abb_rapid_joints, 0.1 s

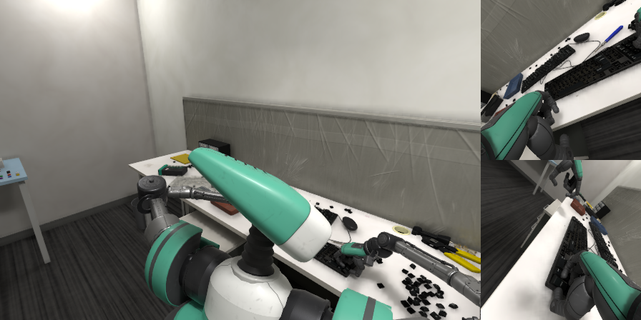R joints 115 51 -107 96 119 -42 -44, 582 -109 14, 6 6 -100, 27 96 8, 10, tips 18 28 107, 18 61 106, 7 44 66, -10 42 59, -22 41 53. L joints 144 67 -122 132 66 -66 70, 512 194 86, 0 -1 -100, -100 1 0, 28, tips 16 -17 107, 16 -76 108, 6 -43 75, -10 -40 66, -22 -39 59. Torso joints 108. Base. Camera -238 -212 702, 77 54 -33, 57 -82 -1
T_ROB_R: MoveAbsJ [115.4,50.7,-107.3,96.3,119.0,-42.3,-44.0], vmax, fine, tool0;
T_ROB_R: g_MoveTo 9.8;
T_ROB_R: Set_thumb [17.9,27.8,107.2];
T_ROB_R: Set_index [18.2,61.5,105.6];
T_ROB_R: Set_middle [6.6,43.7,65.7];
T_ROB_R: Set_ring [-10.2,41.9,58.8];
T_ROB_R: Set_little [-22.0,41.3,53.0];
T_ROB_L: MoveAbsJ [143.5,66.9,-121.7,131.8,65.7,-65.7,70.1], vmax, fine, tool0;
T_ROB_L: g_MoveTo 27.6;
T_ROB_L: Set_thumb [16.2,-16.9,107.0];
T_ROB_L: Set_index [16.5,-75.7,108.1];
T_ROB_L: Set_middle [6.2,-43.1,74.5];
T_ROB_L: Set_ring [-10.1,-40.2,65.9];
T_ROB_L: Set_little [-21.5,-38.7,59.1];
Set_torso [107.7];
Set_base [0.0,0.0,0.0];

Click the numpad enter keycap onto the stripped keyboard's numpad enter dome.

T_ROB_R: MoveAbsJ [115.3,50.5,-107.4,96.1,119.0,-42.3,-44.0], vmax, fine, tool0;
T_ROB_R: g_MoveTo 10.7;
T_ROB_R: Set_thumb [17.9,28.7,106.8];
T_ROB_R: Set_index [17.0,65.6,107.9];
T_ROB_R: Set_middle [6.6,44.5,65.0];
T_ROB_R: Set_ring [-10.2,42.0,59.0];
T_ROB_R: Set_little [-21.0,40.5,52.5];
T_ROB_L: g_MoveTo 27.4;
T_ROB_L: Set_thumb [16.2,-17.1,107.0];
T_ROB_L: Set_index [16.5,-75.0,108.1];
T_ROB_L: Set_middle [6.3,-43.2,73.7];
T_ROB_L: Set_ring [-10.1,-40.2,66.0];
T_ROB_L: Set_little [-21.3,-38.7,59.2];
Set_base [0.0,0.1,0.0];
